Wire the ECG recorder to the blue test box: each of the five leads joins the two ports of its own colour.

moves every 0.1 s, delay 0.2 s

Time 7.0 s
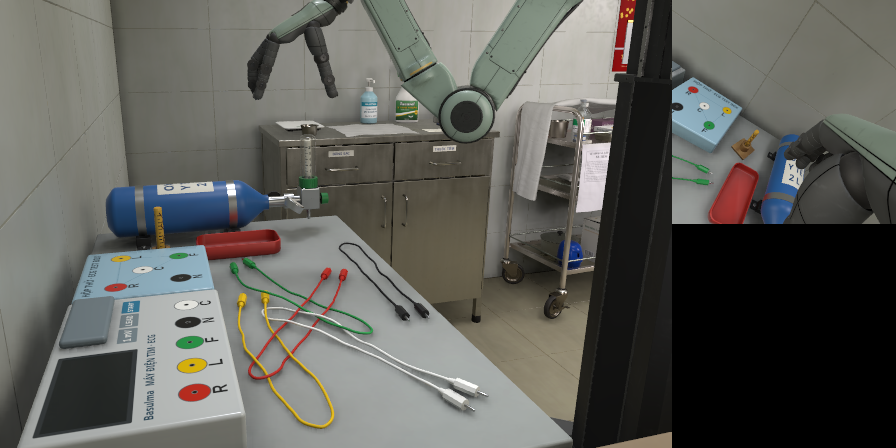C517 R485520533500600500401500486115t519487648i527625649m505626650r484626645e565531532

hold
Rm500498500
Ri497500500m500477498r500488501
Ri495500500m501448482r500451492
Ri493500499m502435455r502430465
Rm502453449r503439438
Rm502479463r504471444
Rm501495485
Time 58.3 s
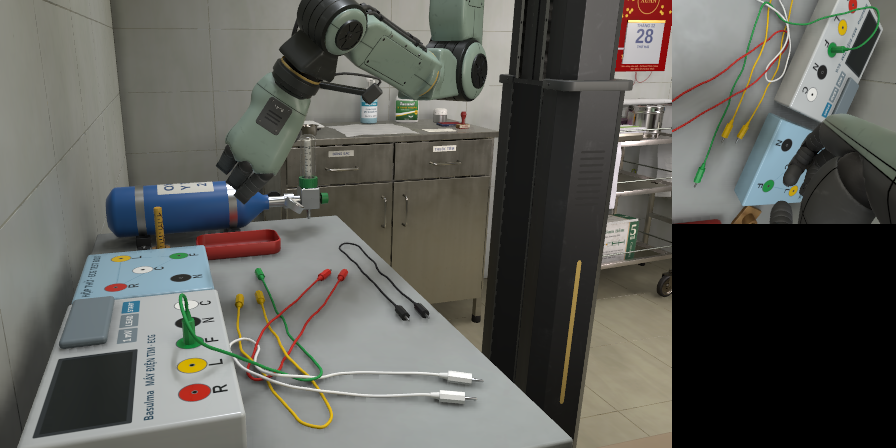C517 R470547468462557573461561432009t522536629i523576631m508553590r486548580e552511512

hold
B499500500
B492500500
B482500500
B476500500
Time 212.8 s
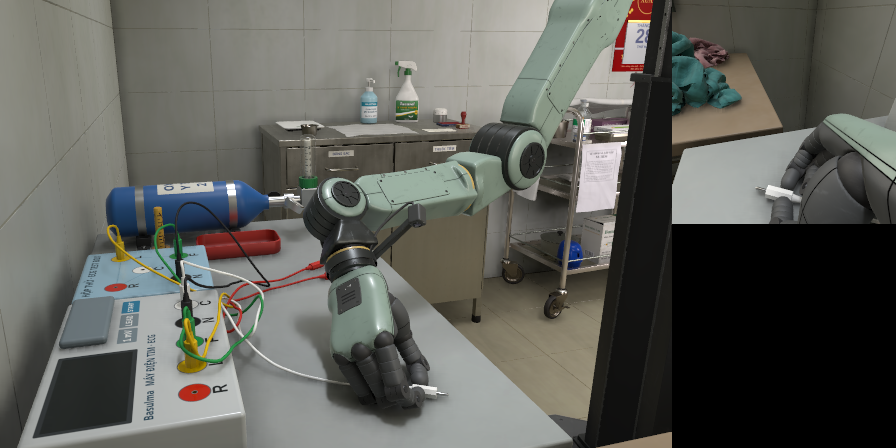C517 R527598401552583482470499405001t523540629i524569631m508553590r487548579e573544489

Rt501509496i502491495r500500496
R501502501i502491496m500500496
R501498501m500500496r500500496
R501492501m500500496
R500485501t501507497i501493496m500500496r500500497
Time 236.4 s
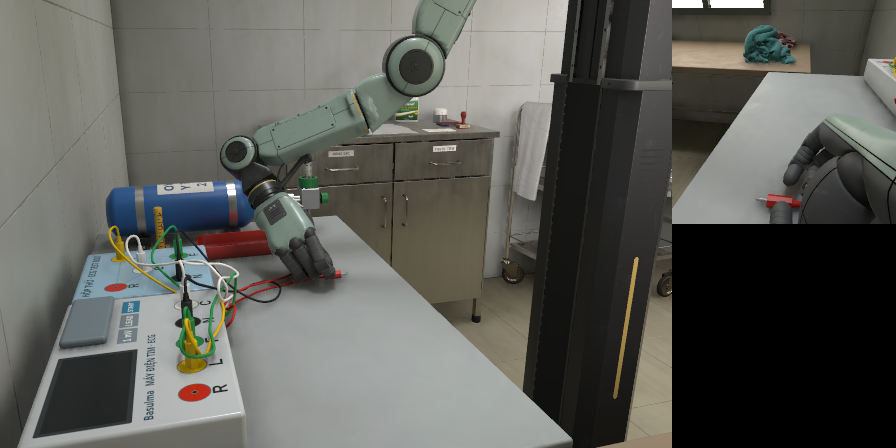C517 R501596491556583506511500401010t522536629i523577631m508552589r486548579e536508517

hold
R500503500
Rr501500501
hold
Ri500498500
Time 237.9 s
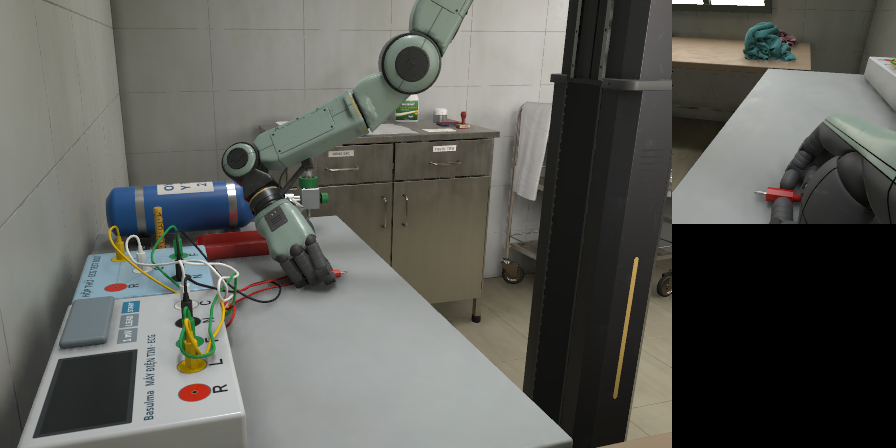C517 R501598491554584505511499401001t523540628i525568631m508552589r486548579e535508517

R500499501t500509496i501491496m500500496r500500496
R501494501i501492496m500500496
R501487500t500508497i501493497m500500496r500500497
R501484500t500505498i501496498m500500496r500501497
R501489500t500504498m500500496r500501497
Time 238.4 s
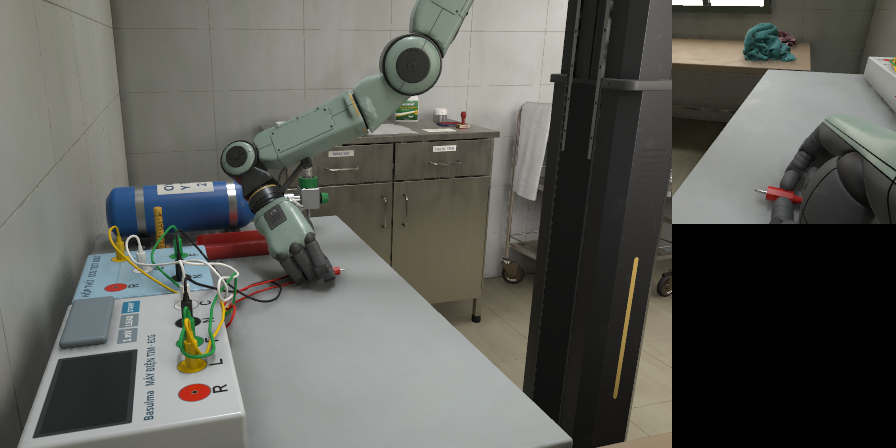C517 R501595491555583506511500401000t522540629i525567630m508553582r486549573e537509517

R500496500r500501497
Rm500501497r500501497
Rr500501498
Rr500501499
R501499498t501506498
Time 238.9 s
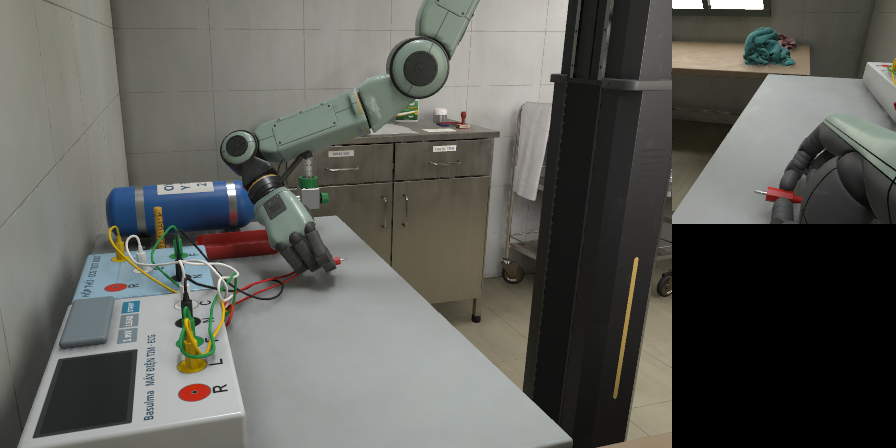C517 R501593491555583506511500401001t522540629i525567630m508554577r486550569e539510517

R504497490t501509496i501493496
R506495480500500501500i501492496
R509493471501501504500t501510496r500501499
R511490465501502508500m500500499
R513489462500503511500t501511495i502491495
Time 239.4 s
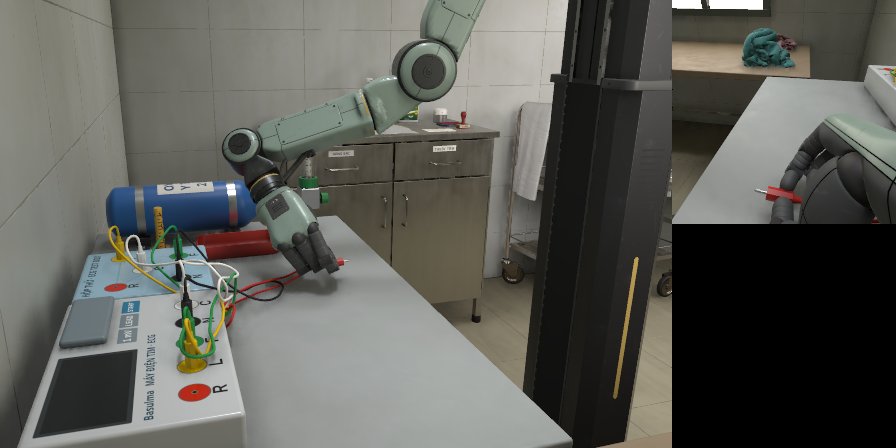C517 R503591483553584507511501401001t522541629i525567630m508554577r486551568e545512515

R512489460500504512500t501512494i502489494
R511488457500504514500t502514493i503487493
R510487456500504517500t502516492i503486492
R507485458501505517500t502518491i502484491
R505483460501505517500t503520489i499484490
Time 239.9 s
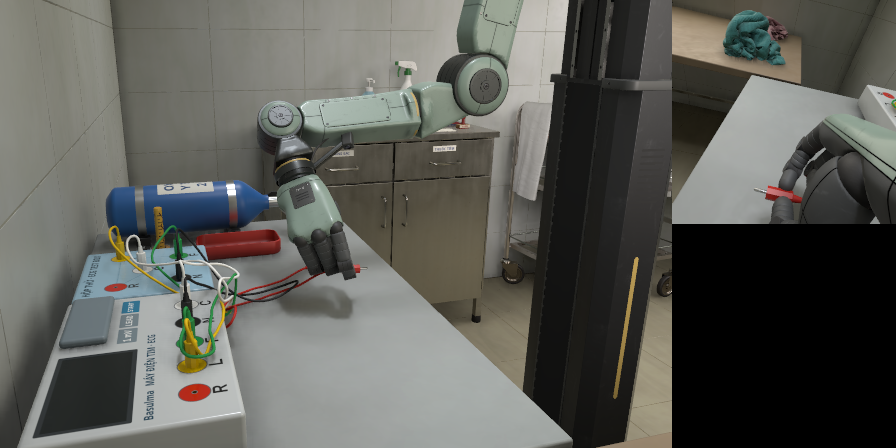C517 R508584460530595506504505400000t522541629i529566630m508554576r486552568e566517513

R502479464500505518500i503483489
R500475470500505518500
R497472475500504518500
R495471478500504518500
R493472479501505518500t502515492i503486491m500501499r500500499
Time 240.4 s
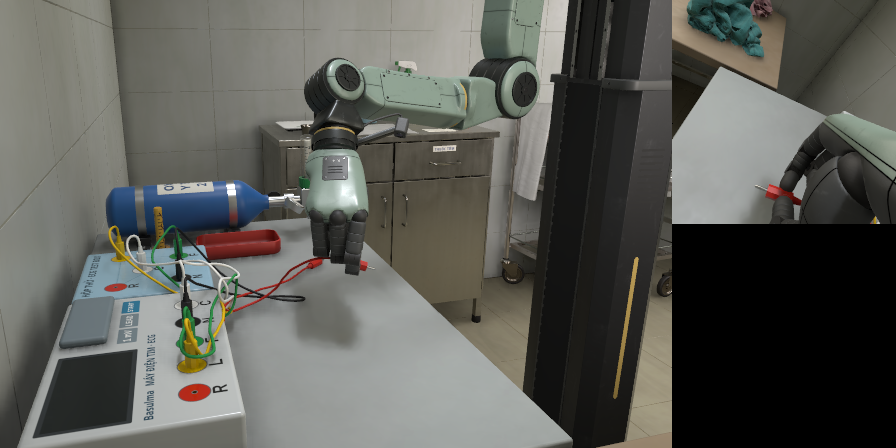C517 R507572442497600508493508401000t522542629i525566631m508554576r486552568e577518515

R490473478501505518500
R487477477501504517500t502511494i502489494
R484482476501504518500t501509496i501492496
R482486473501504518500
R482490472501504517500t501511494i502490494
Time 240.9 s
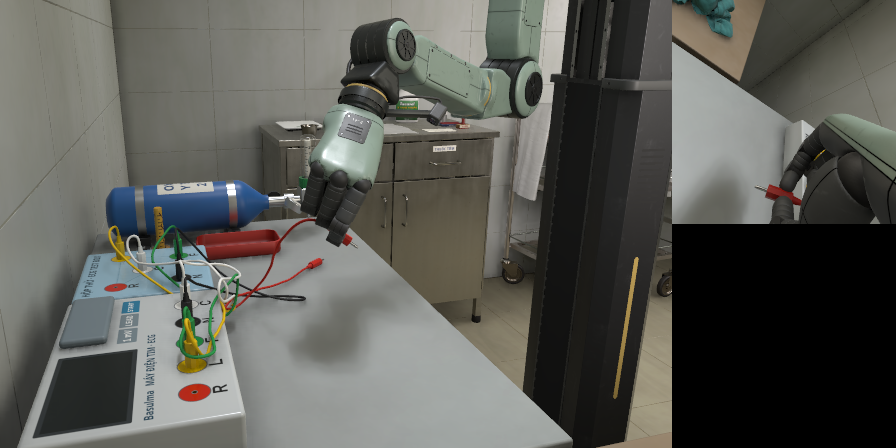C517 R500558429465593512481506402000t523541629i525566631m508555575r486552567e578518515

R481494472501504517500t502513494i503488493m500500501
R480497472501504517500t502515492i503487491r500500501
R480498472501504517500t502517491i502485490
R481500472501503516500t503518490i501484489
R482501473501503515500t503519490i503483489
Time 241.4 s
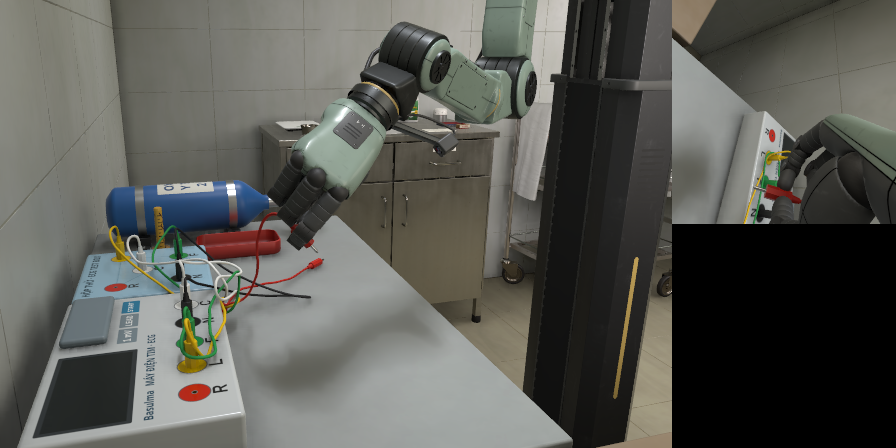C517 R488554414439577519472501404000t522541629i526566631m508555576r486552567e573518506

R482501473501503514500i503483489
R482502473501503513500
R483503473501503512500
R485503472501502511500
R486503472501502511500
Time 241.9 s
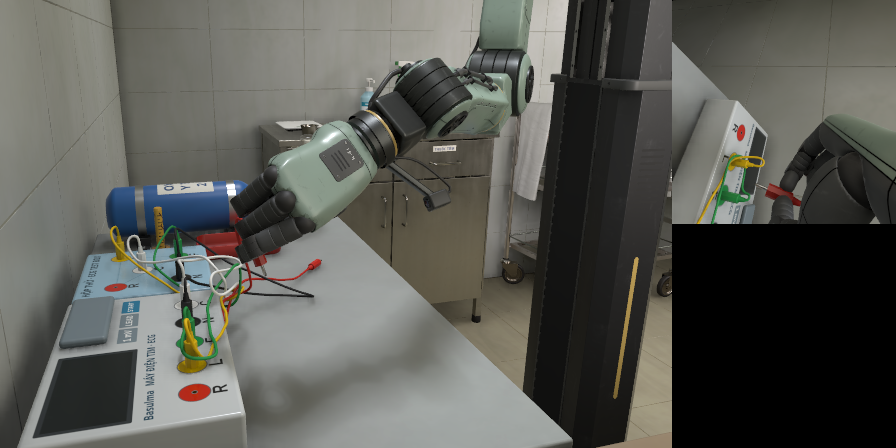C517 R477553399423558525466495406000t523542629i525566631m508555576r486552568e567514491

R488503471501502510500
R489502471501502509500
R489502473500502507500
R489501476500501506500
R490500480500500504500
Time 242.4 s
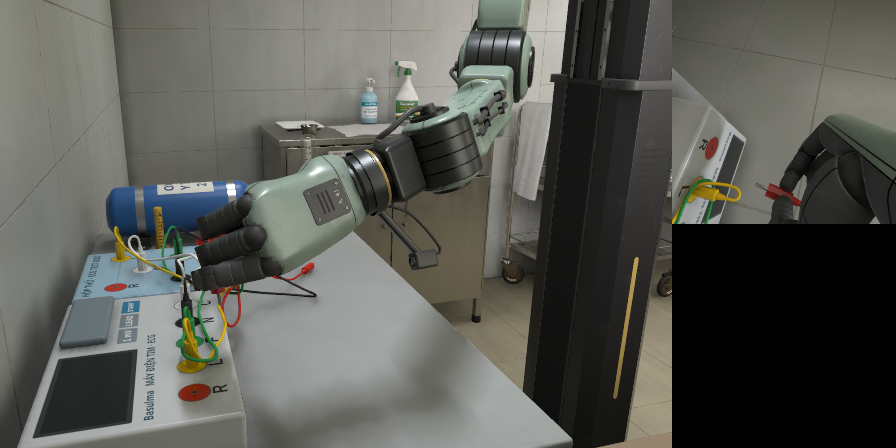C517 R470554383414543529463490407000t523542629i525566631m508555576r486552568e561506472

R492500486500500502500
R496500493
hold
Rt501515493i503486492m500500499r500500499
Rt501510495i502490494
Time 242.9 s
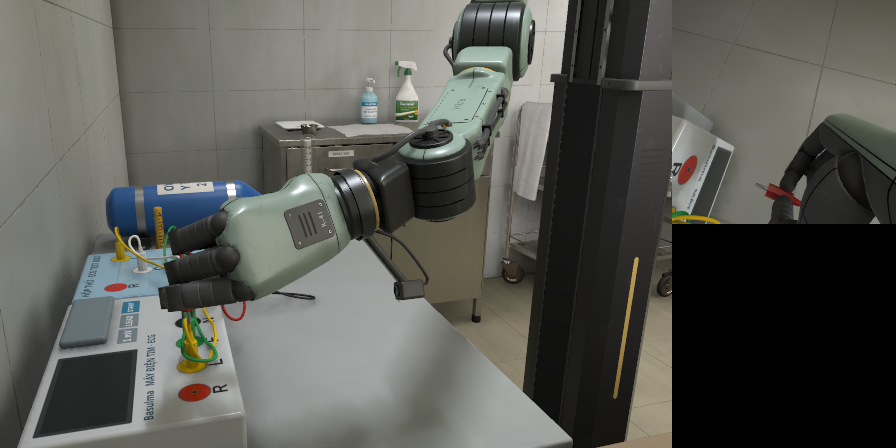C517 R466554376413539530463489408000t523542629i525566631m508555576r486552568e557500463

Rt501508496i502492495
hold
hold
hold
R500501500
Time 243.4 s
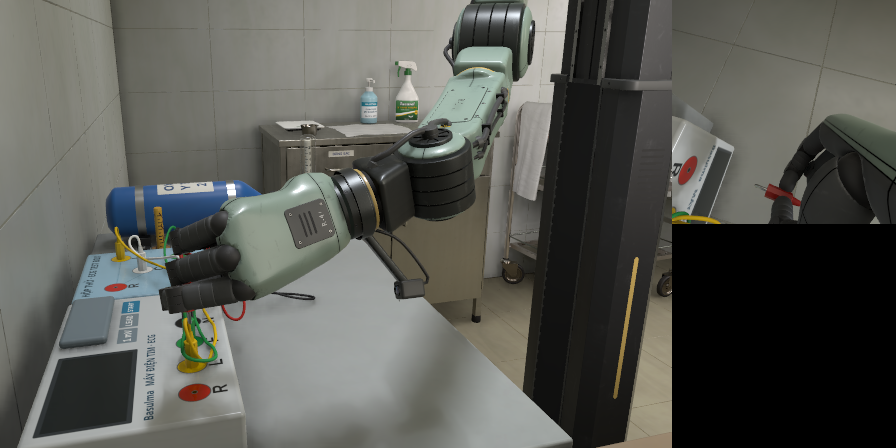C517 R466554377413539530464489408000t523541629i525566631m508555575r486552567e557500463

R500508500e500507499
R500516500e500516500
R500522500e500520499
R500524500e499518497
R500521500e499518498
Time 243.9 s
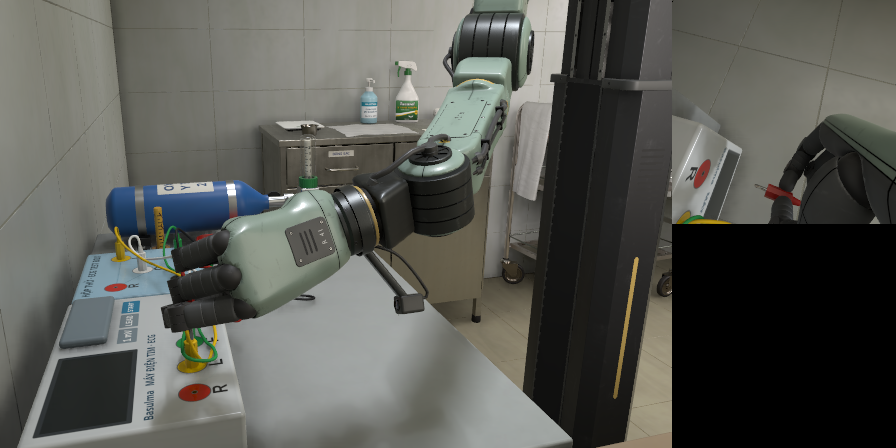C517 R466560377413539530463489408000t523541629i525566631m508555575r486552567e557505463

R500518500e500519500
R500512500e501522503
hold
hold
hold
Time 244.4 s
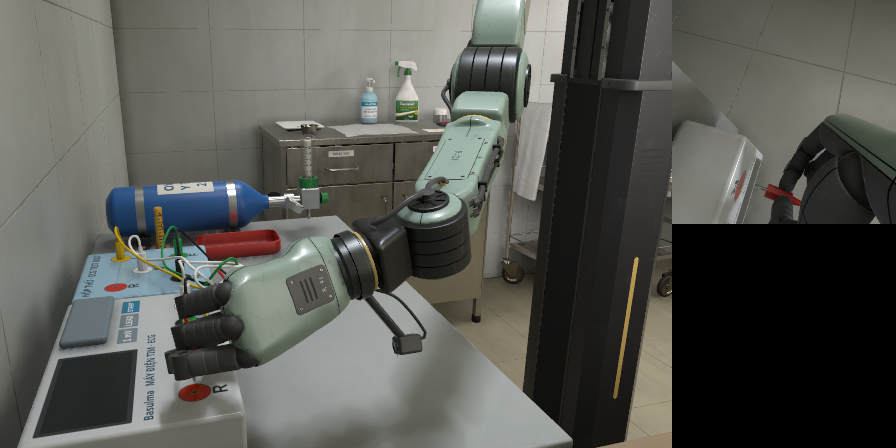C517 R466569377413539530463489408000t523541629i525566631m508555575r486552567e557515463

hold
hold
R500506501504500503500
R500510501507500505500
R500509500
R500506500t500511495i501490494m500500501r500500501
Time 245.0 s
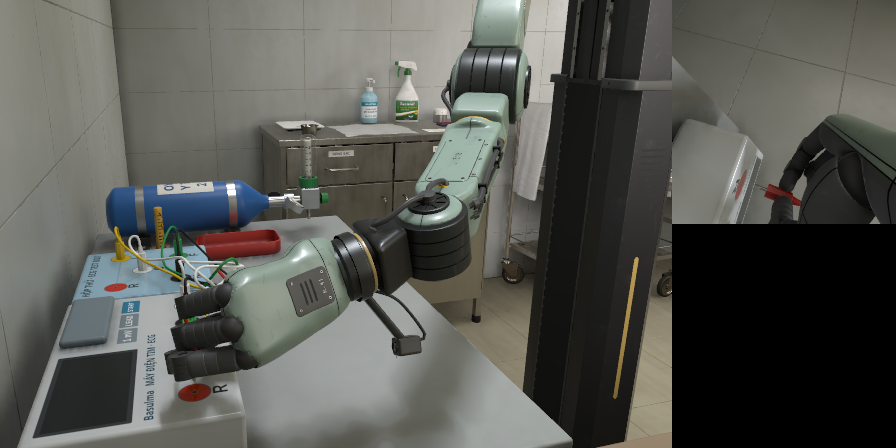C517 R466570377412535531464492407000t523541629i525566631m508555575r486552567e556513460

R500504501t500510496
R500503501t500509496i501492495
hold
R500501500501500500500
hold
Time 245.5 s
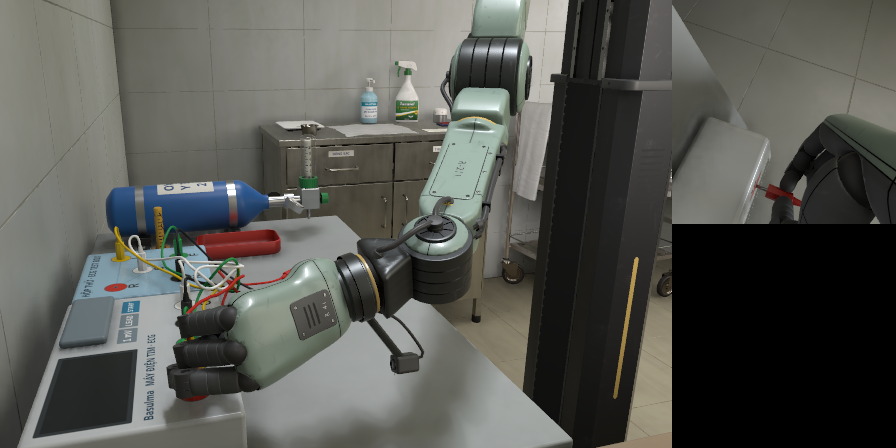C517 R466573377411533532464493407000t522541629i525566631m508555576r486552568e555511458

R500501500
hold
R500502501
hold
R500501500t501509496i502490495
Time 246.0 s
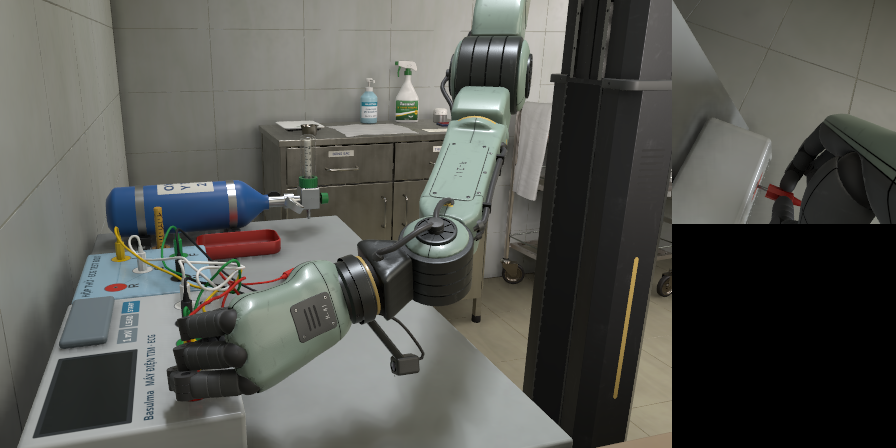C517 R466573377411533532464494407000t522541629i525567631m508555576r486552568e555511458

Rt501511495i502488493
Rt502513494i503487492
Rt503517491i504483489
Rt503523487i505478485
Rt503525486i505477484
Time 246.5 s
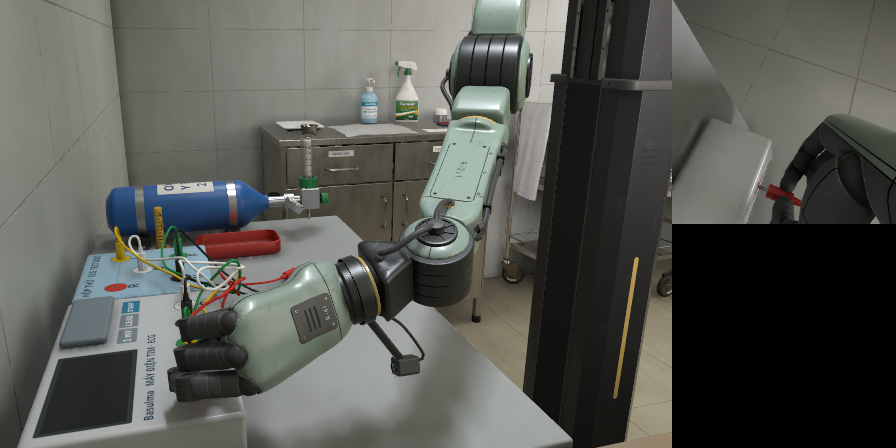C517 R466573377411533532464494407000t522541629i525566630m508555576r486552568e555510457

R500502500499500498500t504525486i506476483
R500505500498500496500
R500507501498500494500
R501508501498500494500
R501507501498500494500
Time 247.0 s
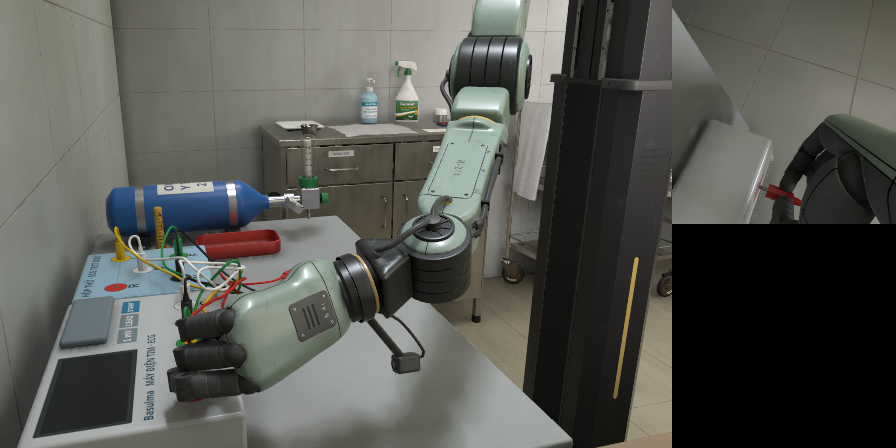C517 R466574377413537532463493407000t522542629i525566631m508555576r486552568e555511459

R501508501498500494500
R502510502498500495500
R503512502
R502513502500500498500
R502513502
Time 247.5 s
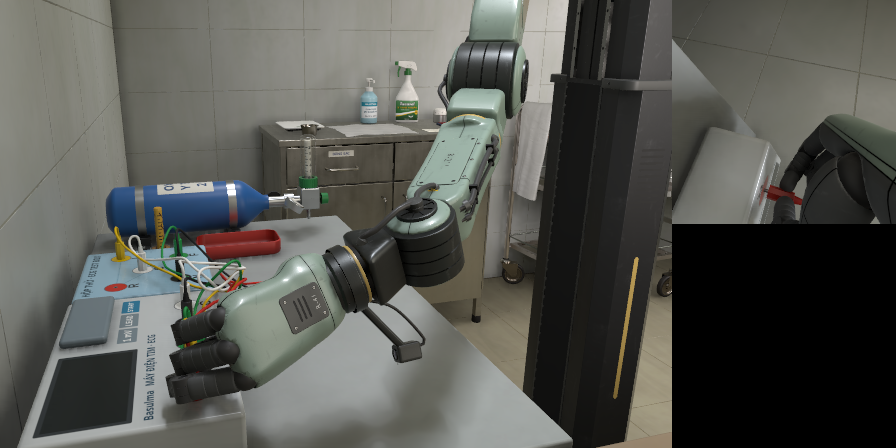C517 R466575377416546530463493408000t521542629i525567631m508555576r486552568e555513461

R502513502t505525485
R502514502
R501514502
hold
R501513502
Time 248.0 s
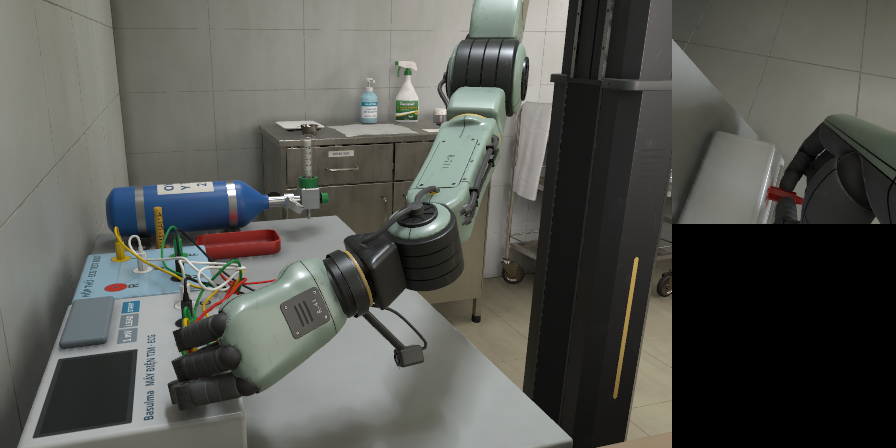C517 R467577377417547530463492408000t519543628i524567632m508555576r486552568e554512459

hold
R501511502t507523486i505477483
R500506501t507519490i505480487m500500499r500500499
R498500500t506515493i503484490
R498497500t505511495i502488493
R499496500t504508496i502491494
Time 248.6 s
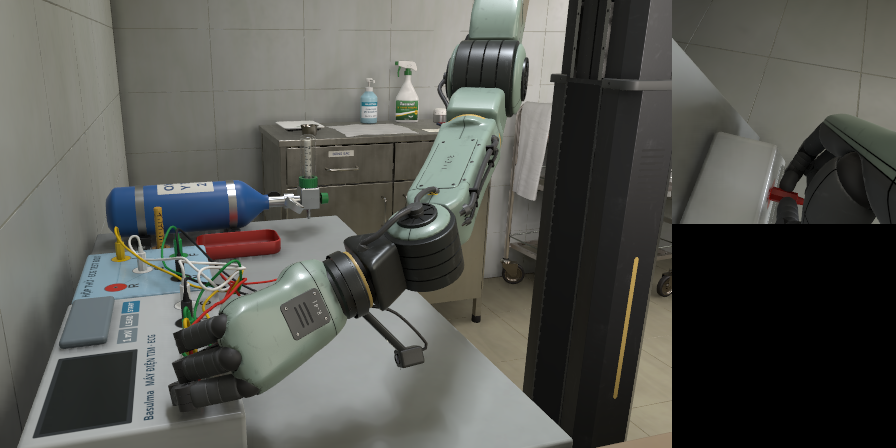C517 R467577377417547530463493408000t518542628i524567632m508555575r486552567e555513461

Rt503507497i501493496
Rt502506497i501494496
Rt502506498i501495497
Rt501505498m500500501
Rt501504498i501496498
Rt500501499i500499499m500499500
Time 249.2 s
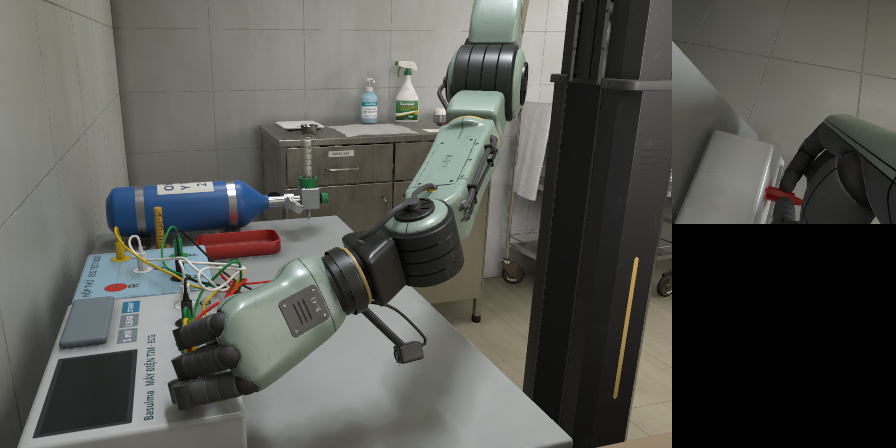C517 R467576377417547530463493407001t521541629i525567631m508555576r486552567e555513461

Rt499500500i499500500m500500499
R499499501i500501500
Rt500499500i500501500
Ri500501500
Rt499497500i499503500
Rt500493499i499509499m500499504r500498504
Rt501492500i499511499m500499507r500497507
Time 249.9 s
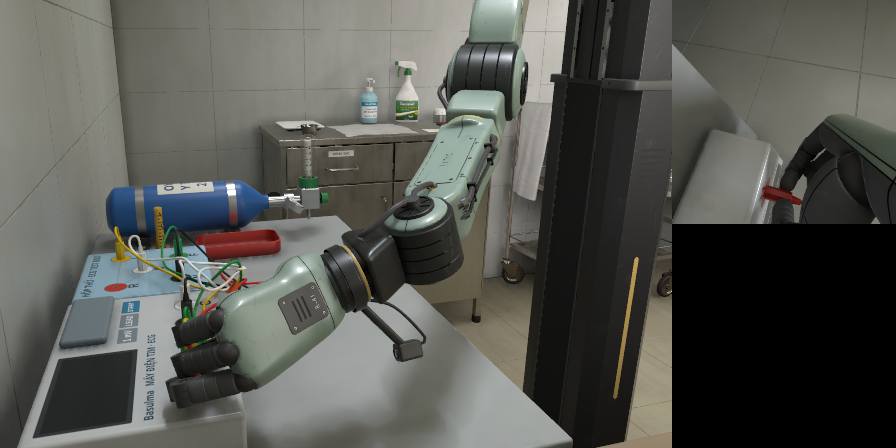C517 R466576377417547530463493407003t521539629i525569631m508555575r486552567e555513461

Rt501497500i499506500r500497508
R502500500t501501500i500501500m500500507r500498507
R507498498t500504500m500500507r500500506
R512494496m500500506r500500504
R516485495t500502500m500499505
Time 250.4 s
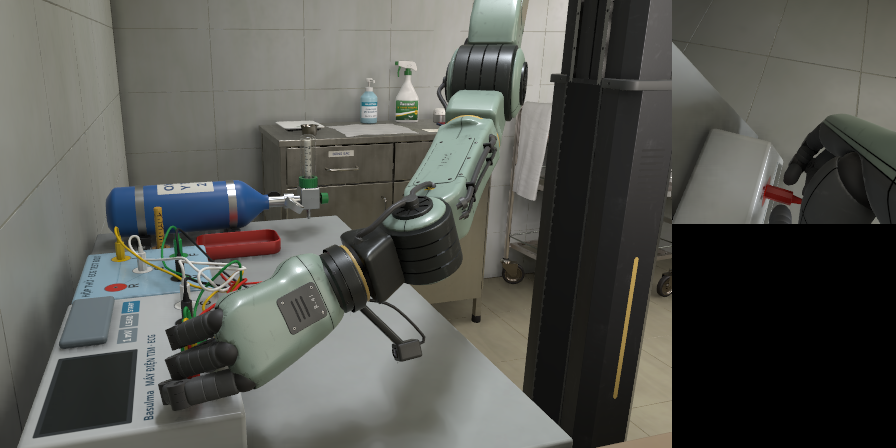C517 R467576377417547530463493407012t522534629i523577631m508553583r486548576e556514462

R516480495r500500501
R510486496
R503496499
R500500500
hold
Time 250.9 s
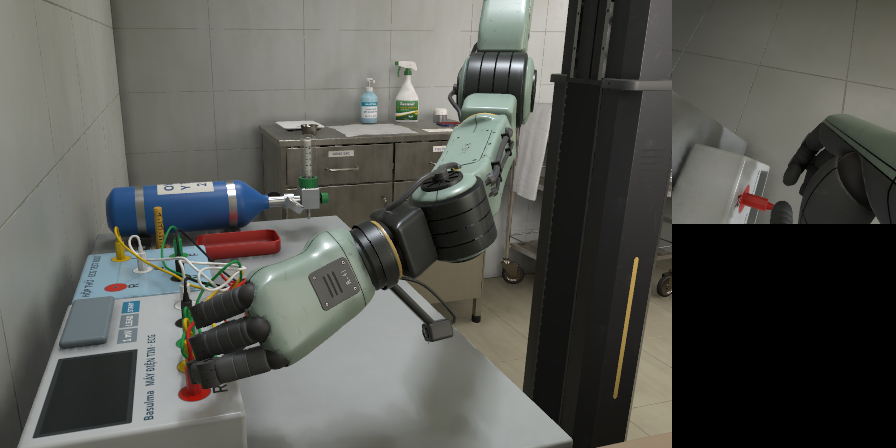C517 R474569375417547530463493407009t522536629i524577631m508552590r486548579e559516464

R502499500
R510495497
R518490496500500499500
R524486502503499497500
R526485510505499496500
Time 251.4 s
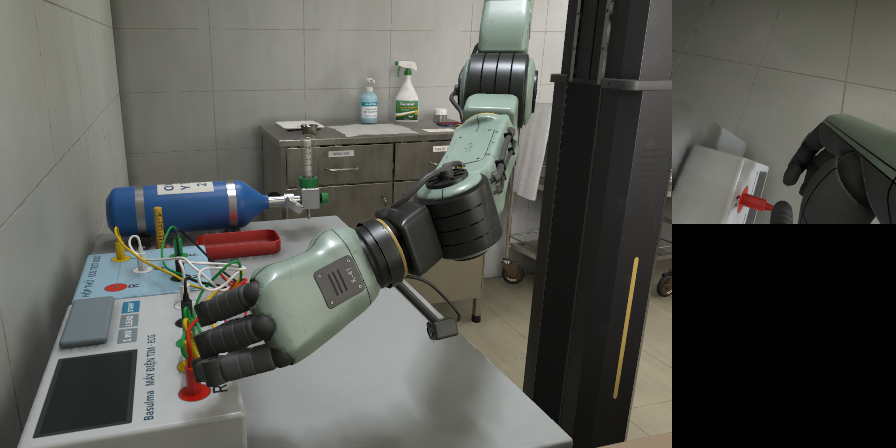C517 R477568374417547530463494407009t522536629i524577631m508552590r486548579e561517464

R517490523506499495500
R506496534507499494500
R500500540508500493500
R498500541509500492500
R498500542511499491500
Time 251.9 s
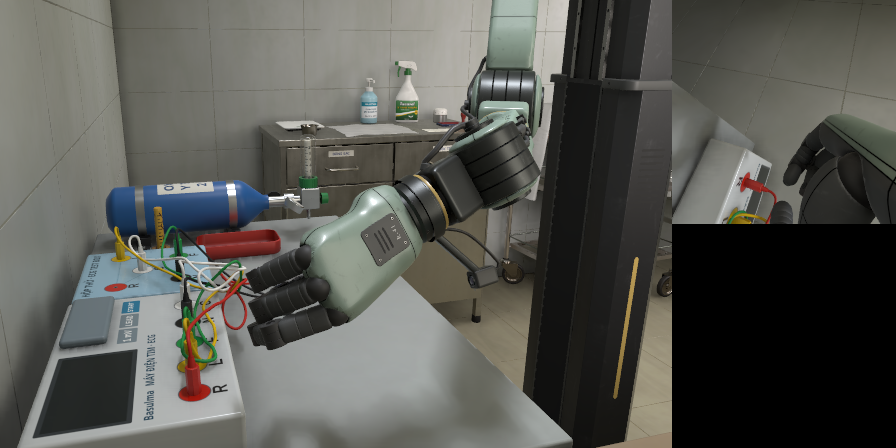C517 R486563385421552533465506406009t522536629i524577631m508552590r486548579e566525478

R498499544511499490500
R498500547512499490500
R498502549513499489500
R498507549512500489500
R498513547512500490500
